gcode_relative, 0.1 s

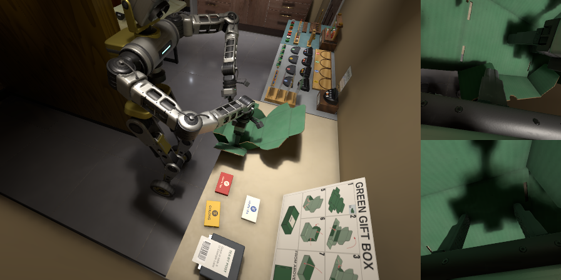R 486 -59 835, 0 0 -100, -6 -100 0, 75. L 412 55 886, 27 -45 -85, -2 -89 46, 0. Base. Camera 524 -701 1574, -18 60 -78, 95 31 2

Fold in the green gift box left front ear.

T1 G91 G1 X0.0 Y0.0 Z0.0 A0.0 B0.0 C0.0 S74.8
T2 G91 G1 X0.0 Y0.0 Z0.0 A0.0 B0.0 C0.0 S0.3
